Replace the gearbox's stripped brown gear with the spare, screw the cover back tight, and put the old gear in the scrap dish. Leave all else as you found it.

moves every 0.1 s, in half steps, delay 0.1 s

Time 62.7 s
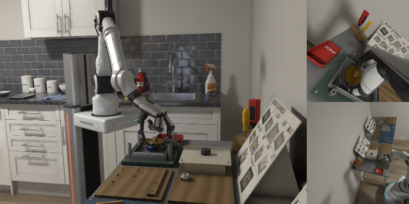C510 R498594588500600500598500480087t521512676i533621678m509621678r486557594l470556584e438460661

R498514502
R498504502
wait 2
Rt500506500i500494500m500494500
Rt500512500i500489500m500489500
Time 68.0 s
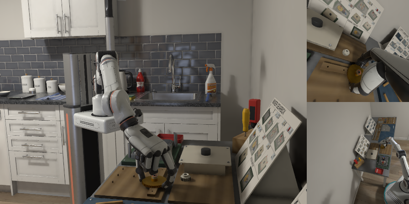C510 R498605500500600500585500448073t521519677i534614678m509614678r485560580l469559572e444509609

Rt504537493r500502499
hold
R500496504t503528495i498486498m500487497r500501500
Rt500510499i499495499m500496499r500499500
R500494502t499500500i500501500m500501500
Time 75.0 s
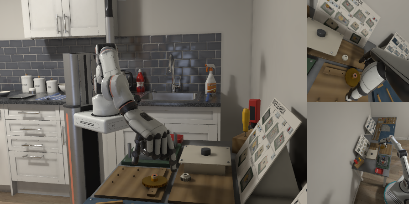C510 R498592504500600500587500451085t521493677i522637678m509562606r486557593l470556584e444500614

R501486585500480500500t500513500i500488500
R502486589502478500500t500513500i500488500
R504486589504480500500t500512500i500488499
R502488589504480500500t500510499i499488491
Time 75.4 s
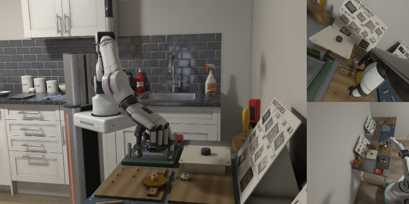C510 R498589521500600498593499464060t521510677i522620678m509562606r486557593l470556584e442486623

R502486589502478500500t500509495i500488485
R502486589502478500500t500510489i502488481
R504486589504478500500t501509484i503490488
R502488589504478500500t500504491i502490494
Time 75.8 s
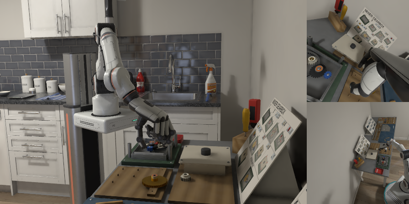C510 R499587540501600498598499478037t522524671i522603662m509562606r486557593l470556584e441476633

R502488587504480500500t501504490i501491499
R502488587504480500500t502509493
R502492589504478502500t502511494
R502496589504478502500t501510498
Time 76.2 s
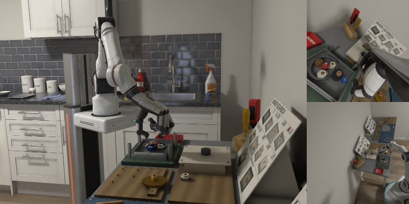C510 R499584558501600499600499493023t523532657i524592657m509562605r486557593l470556584e440469643

R502502589504478500500t501506499
R502508587502480500500t500497499i501497499
R503514585502480500500t500502497i501491496m500500497r500501497l500500498
R503520585504480500500t500502500i500500499m500501500r500500501l500500501
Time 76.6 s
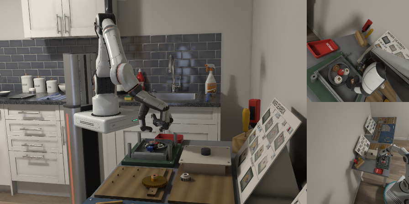C510 R500585577500600499600500509014t524541654i525591657m509562605r486557593l470556584e439464652

R502530573504482500500t500506499i500498499m500500499r500500499l500500499
R502536559502484500500t500501502i499505502m500500502r500500502l500500501
R500536536t500500501
R498532516
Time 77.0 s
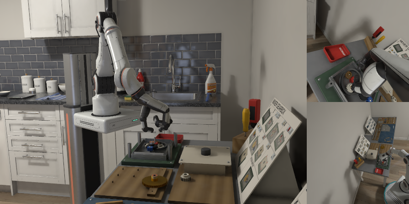C510 R500591593500600499598500522009t524544654i525588655m509562604r486557593l469556584e440462656

R498520504
hold
R500498500
hold
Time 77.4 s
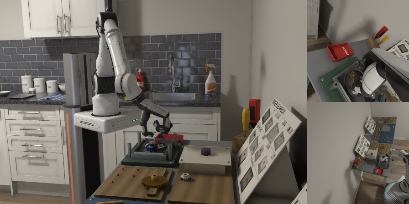C510 R500596594500600500597500523012t524543654i525591657m509562605r486557594l469556584e441463654

hold
hold
R498500500
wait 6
R498514502
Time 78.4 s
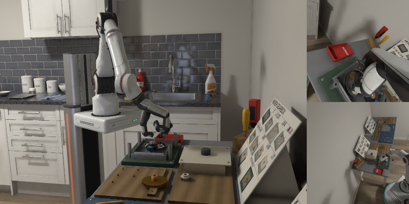C510 R500596594500600500597500523012t524543654i525591657m509562605r486557594l469556584e441463654

R496528502
R496532502
R498526502
R498514502
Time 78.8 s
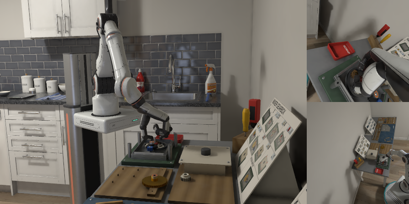C510 R500601594500600500597500523012t524543654i525591657m509562605r486557594l469556584e442464651

R498504502
hold
hold
Rt500505500i500495500
hold
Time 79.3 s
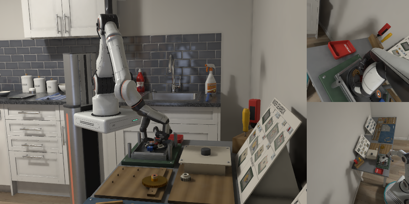C510 R500603594500600500597500523012t524543654i525591657m509562605r486557594l469556584e442465650

Rt500505500i501495500
Ri501495500
Rt500502500i501495500
Rt500498500i500495500
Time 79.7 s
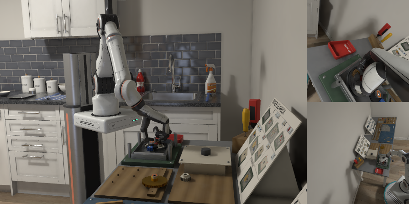C510 R500603594500600500597500523004t524548655i525585657m509561605r486557594l469556584e442465650

Rt500500499i500497498m500500499r500500499
Rt500502498m500500497r500500497l501500497
Rt501504499i501495498m500500496r500500496
Rm500500496r500500496l501501496
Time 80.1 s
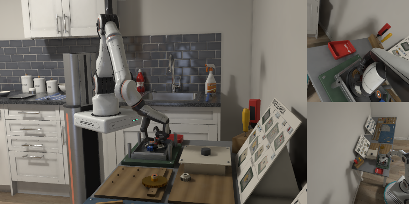C510 R500603594500600500597500523003t524548654i525583656m509561604r486557593l470556584e442465650

Rt501505499i501495498m500500496r500501496l500501497
Ri501494497m500500496r499501496l500501497
Rt501506498m500500496r499501497l500501497
R498494500t501507497i501493497m500501496r499501497l500501497
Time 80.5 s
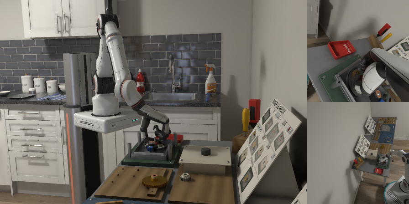C510 R500603594500600500597500523003t524548655i526583657m509562598r486558587l470557579e442465650

R500482500
R500470500i501492496m500501497r500501497l501501498
R498464502t501508496m500501497r500501497l501501498
R498454498t501510496i502490496m500501497r500501497l500501497
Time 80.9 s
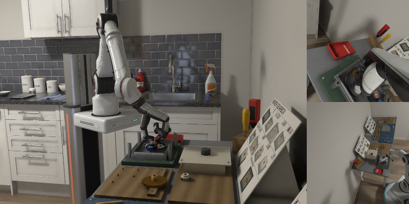C510 R500600594500600500597500523003t525548655i525583657m509563594r486559584l469558576e441464652

R499436494
R497436470502504500500t501509496i502491496m500500497r500502498
R491454433502512500500t501510495i502491495r500502498
R488476406502516500500l501500499
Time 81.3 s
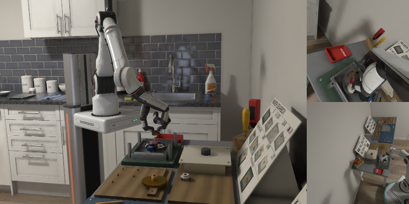C510 R500587591500600499598500522004t524548655i526582657m509564591r486560581l469559573e439461657

R487486398500518500500
R487494398500518500500i501491495m500501500
R489498400498518500500
R487504396498518500500
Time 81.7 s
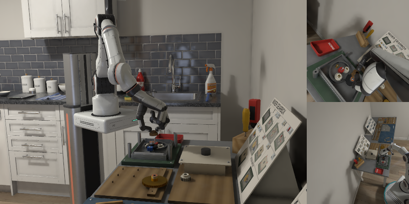C510 R497584570500600501600500509004t524548655i526582657m509564589r486561580l469559572e439466646

R487510398498518500500
R487518398496518500500
R489522400496518500500
R487526400496518500500
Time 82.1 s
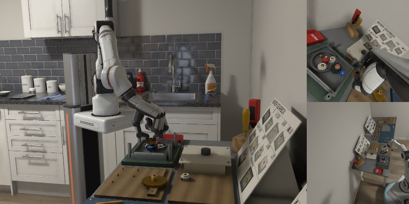C510 R495586548500600502600500496004t524548655i526582657m509564589r486561580l469559572e440476633

R487528402496518500500
R489534414496516500500
R493544435496512500500
R496552461494508499500
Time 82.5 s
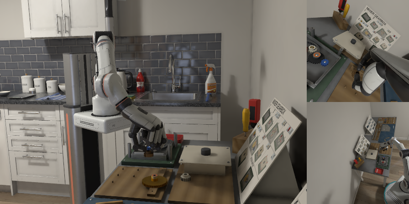C510 R493593527500600502599500484004t524548655i526582657m509564589r486561580l469559572e440489620

R498552484
R498544498
R500532502
R502518502t501509496i501492496
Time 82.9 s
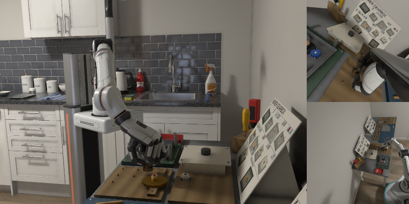C510 R492604522500600501598500480004t524548655i526582657m509564589r486561580l469559572e440496615

Rt501506497i501495497
R500500504i501496498
hold
Rt501505498m500499501l500500501
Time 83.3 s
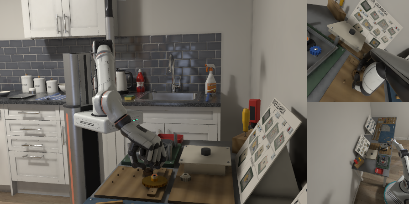C510 R492607522500600500598500480004t524548655i526583657m509564589r486561580l469559572e440497615

R500498502
Rt500504498i500496498
Rt500501499i500499499m500501500l501500500
R500500502t500499500i500501500m500501499
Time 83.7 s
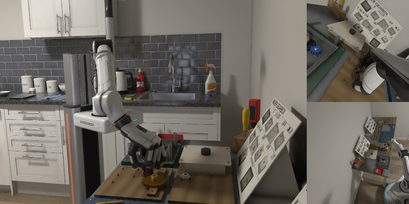C510 R492607522500600500598500480004t525548655i526583657m509563590r486561580l469559573e440497615

R500498502t500499500i500502500
R500492502t500498500i500503500
R500468502t500496500i500505500m500499502r500499502l500499501
R506446499500502500500t500493500i499508500m500499508r500500505l500499502
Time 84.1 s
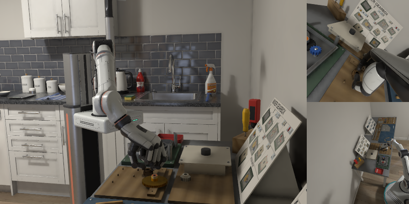C510 R492606522500600500598500480006t524547655i526585657m509564589r486561580l469559573e440497615

R538444486500506500500t500495500i499506500m500499508r500499506l501497507
R571462476502510500500m500500509r500499504l501498505
R594480466502514502500m500499508r500496506l502497505
R601488461500516502500m500499507r500497507l501498504
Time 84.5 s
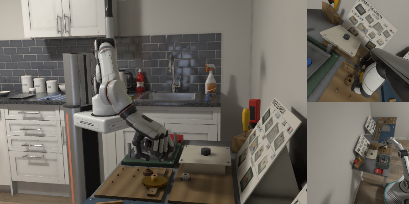C510 R500596519500600500597500476015t524541655i525592657m509563598r486560586l469556578e444497616

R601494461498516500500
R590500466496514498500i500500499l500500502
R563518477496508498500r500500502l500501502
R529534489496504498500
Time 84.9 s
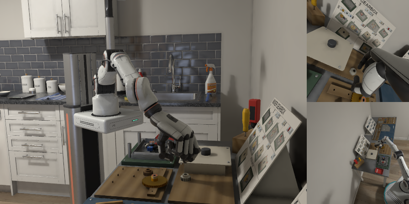C510 R521595510499600502594501465015t524541655i525592657m509562605r486557592l470554582e454510612

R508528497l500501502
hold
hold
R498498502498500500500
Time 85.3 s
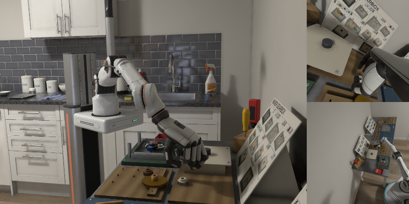C510 R525600509500600501593500463015t524541655i525592656m509562605r486557594l469555585e456515611

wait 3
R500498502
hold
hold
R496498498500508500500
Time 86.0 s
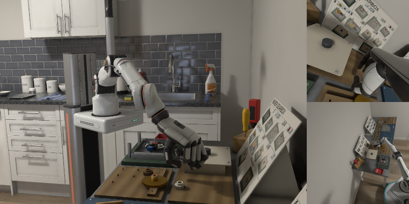C510 R525601509500600500593500463015t524541655i525592656m509562605r486557594l469556585e456514611

R495498491500518500500
R491496487500524500500
R492496485500530500500
R490498483498532500500
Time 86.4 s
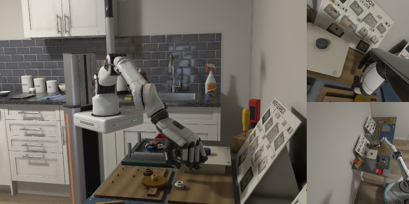C510 R524600507500600501588500453015t524541655i525592656m509562605r486557594l469556585e456512611

R490498483498532502500
R490498483498532502500
R490498483498534502500
R490496481498534502500
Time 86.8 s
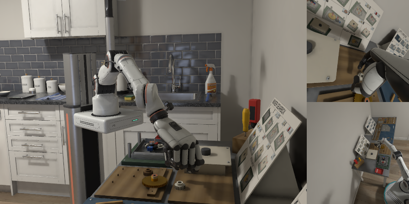C510 R522601502501600501574500433015t524541655i525592656m509562605r486557594l469556585e456509613

R490496483500534502500
R490500483500532502500
R490500483498532502500
R492498483498532502500
